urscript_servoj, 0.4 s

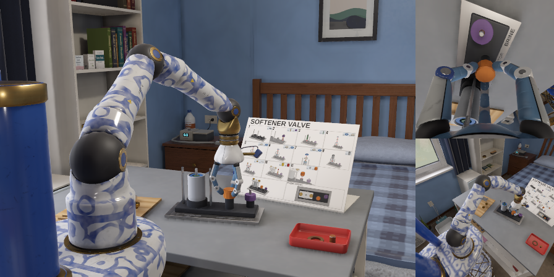R joints -16 52 -37 83 34 57 154, 599 -66 89, 0 0 -100, -100 6 0, 31, tips 0 -22 146, 21 12 146, -21 12 146. Torso joints 564. Base. Camera -644 -573 510, 89 42 -19, 42 -91 -2
servoj([-0.2815, 0.9014, -0.6464, 1.4449, 0.5991, 0.9931, 2.6897])
rq_move(200)
set_thumb([0.000, -0.022, 0.146])
set_index([0.021, 0.012, 0.146])
set_middle([-0.021, 0.012, 0.146])
set_torso([0.564])
set_base([0.000, 0.000, 0.0000])

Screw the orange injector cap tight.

servoj([-0.2799, 0.8957, -0.6386, 1.4515, 0.5914, 0.9860, 2.6565])
rq_move(193)
set_thumb([0.000, -0.025, 0.146])
set_index([0.022, 0.014, 0.147])
set_middle([-0.022, 0.013, 0.146])
set_base([0.000, 0.000, -0.0001])
